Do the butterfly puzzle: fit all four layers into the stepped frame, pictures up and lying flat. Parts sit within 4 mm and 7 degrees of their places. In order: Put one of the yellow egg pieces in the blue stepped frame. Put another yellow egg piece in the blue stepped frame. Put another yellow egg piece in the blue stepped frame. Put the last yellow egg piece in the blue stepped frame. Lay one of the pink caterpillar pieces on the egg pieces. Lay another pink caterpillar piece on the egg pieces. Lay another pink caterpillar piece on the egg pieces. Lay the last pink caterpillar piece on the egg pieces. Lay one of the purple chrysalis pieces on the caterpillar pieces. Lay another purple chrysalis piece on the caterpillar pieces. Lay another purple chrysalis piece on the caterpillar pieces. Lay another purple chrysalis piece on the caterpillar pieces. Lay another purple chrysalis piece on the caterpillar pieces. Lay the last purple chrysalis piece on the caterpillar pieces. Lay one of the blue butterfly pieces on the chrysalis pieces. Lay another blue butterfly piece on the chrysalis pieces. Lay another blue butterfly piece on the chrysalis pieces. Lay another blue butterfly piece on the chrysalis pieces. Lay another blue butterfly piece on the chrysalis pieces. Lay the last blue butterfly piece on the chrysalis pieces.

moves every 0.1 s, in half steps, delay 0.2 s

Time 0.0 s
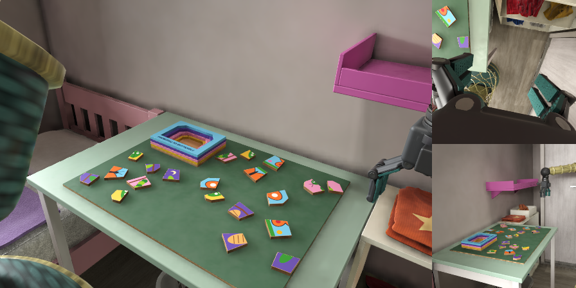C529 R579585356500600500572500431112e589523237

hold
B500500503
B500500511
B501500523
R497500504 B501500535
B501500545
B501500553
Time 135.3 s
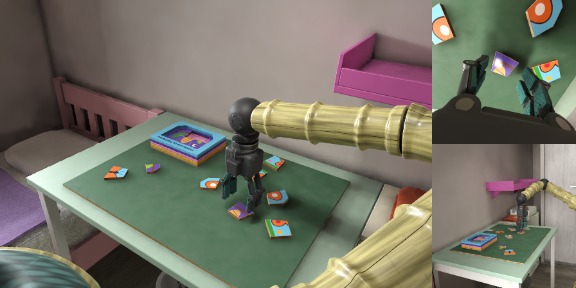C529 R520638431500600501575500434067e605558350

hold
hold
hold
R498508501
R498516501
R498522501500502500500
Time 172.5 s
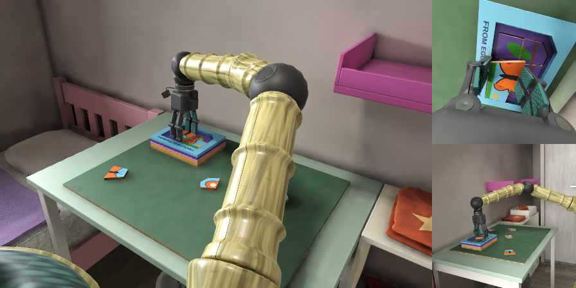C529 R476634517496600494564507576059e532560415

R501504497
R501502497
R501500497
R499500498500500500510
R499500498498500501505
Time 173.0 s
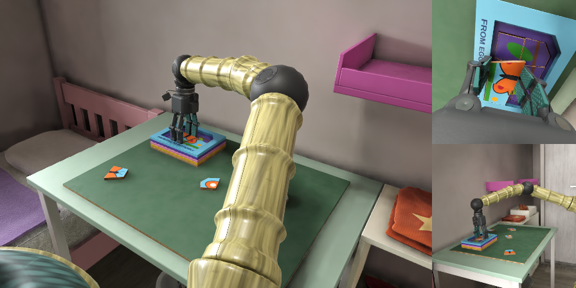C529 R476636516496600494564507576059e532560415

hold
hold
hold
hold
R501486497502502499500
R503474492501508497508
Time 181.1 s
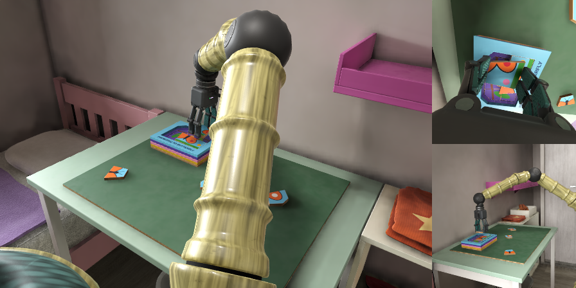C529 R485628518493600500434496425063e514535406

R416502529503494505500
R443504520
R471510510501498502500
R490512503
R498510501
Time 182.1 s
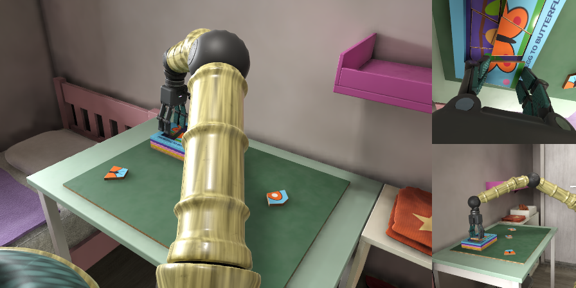C529 R465630524490600501438495421063e502543412

hold
hold
R501504497502500499500
R502510499504500500500
R502514499
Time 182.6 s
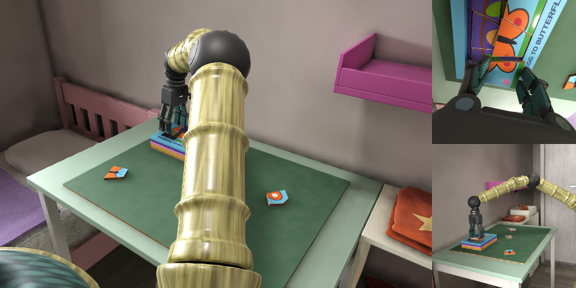C529 R466631524491600501438495421063e502543412

R502516499
R500514500
R500506500
R501500497
R502500495
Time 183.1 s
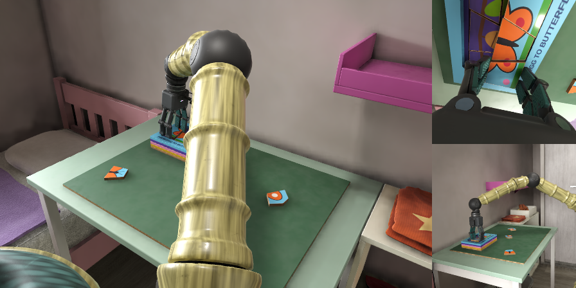C529 R466634524490599503438496421063e503543412

R501502497496500497500
R500504500491500496500
R499508503488500495500
R499506503488498495500
R501504502491500496500
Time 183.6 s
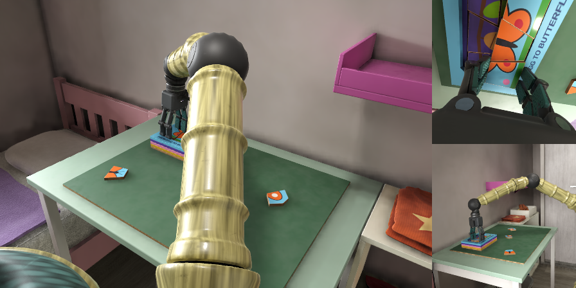C529 R466635524493600498438494422063e500546414

R500502500495500498505
hold
R499500498499500498500
R496500500
R496500500
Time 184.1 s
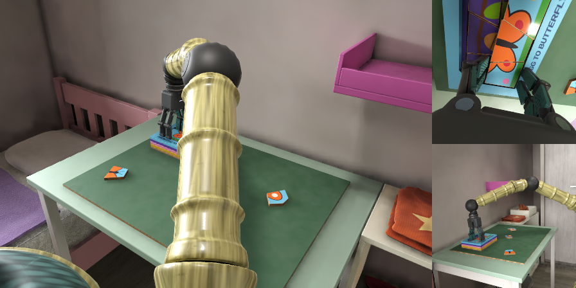C529 R466636524495600493438491422068e498550416

hold
hold
hold
R502486499
R507476496500498500495
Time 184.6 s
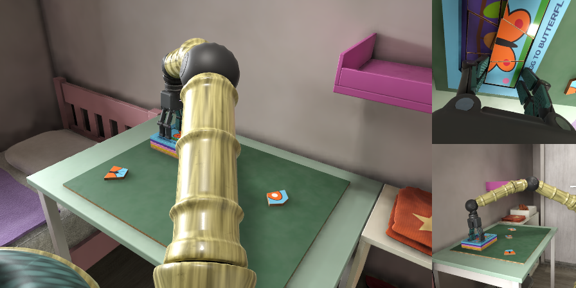C529 R466636524495600493438491422068e497550416

R524474481503492501500e531470486
R541484461503486501500
R563490439503478501500
R578498420503472501500
R589500410503468501500e596432438
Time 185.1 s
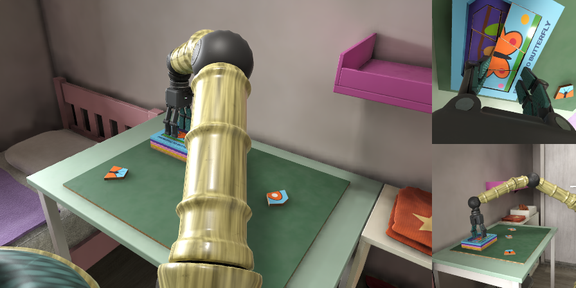C529 R475632516496600494447493416063e507540409

R594502408503466501500e602442435
R594504408502466499500e600450432
R593502408502468499500e596458429
R594502408502468499500e597464426
R596502407502466499500e597472422
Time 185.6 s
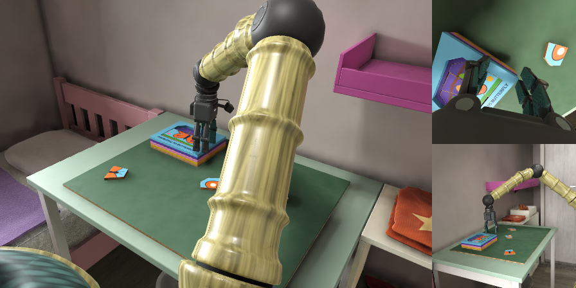C529 R497633494497600496472496404063e528526395

R596502407502466499500e594478421
R594504408501468497500e593486417
R594502408501468497500e592492416
R594504408501466497500e592498411
R592502411501468497500e586502409
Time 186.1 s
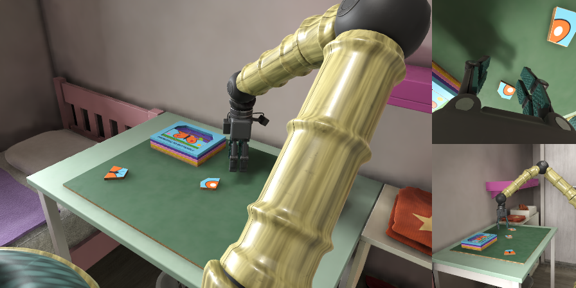C529 R524634466499600499506499400063e560518368

R586504416501470497500e579508413
R568506434501476497500e561510431
R547510456499484498500e540510455
R525516478e519508484
R510518493e505506502
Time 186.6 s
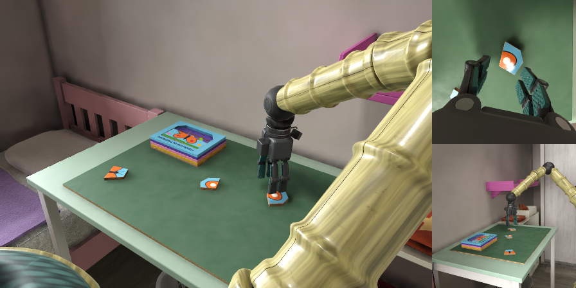C529 R543636447499600501529501404063e577520349

R504510498499500498500
hold
R500498500
hold
hold
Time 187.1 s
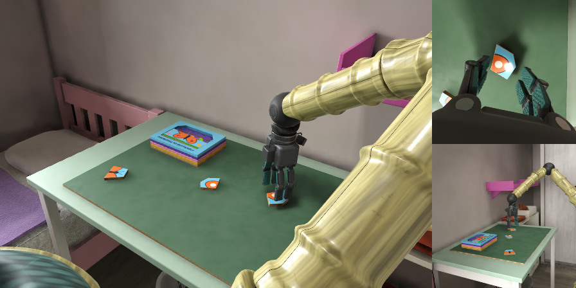C529 R545639445500600500531500405063e580521347

R498498501
hold
hold
R498506501
R498516501
R498524501
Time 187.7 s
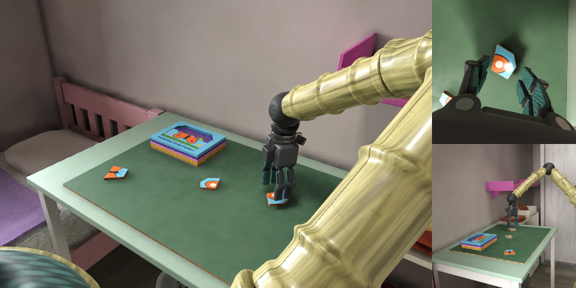C529 R545639446500600500531500405063e580521348

R500526500
R500524500
R499520498e503508510
R497512499e503508505
R498506501500502500500e502504504
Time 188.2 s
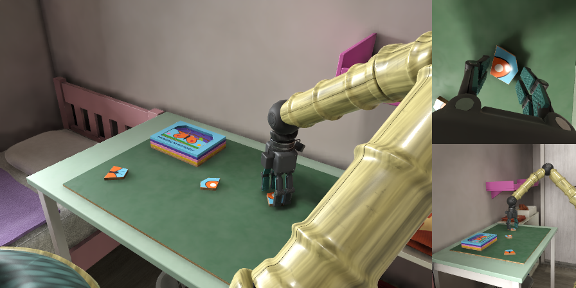C529 R545645446500600500531500405063e579523351

hold
hold
R499500498500500500489
hold
hold
